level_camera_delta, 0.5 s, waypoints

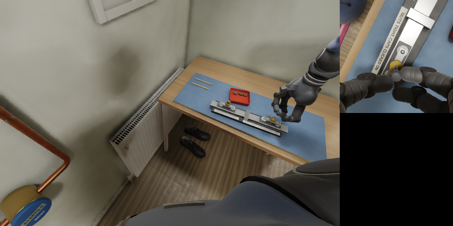R 480 495 392, 0 100 1, 8 -1 100, 3, tips 0 -15 159, 15 14 160, -15 5 159. Base. Camera 607, 0 78 62, 100 -1 0

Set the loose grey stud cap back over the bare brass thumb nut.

R500512500499499499498t500503498i500496498m500500500 B500500500
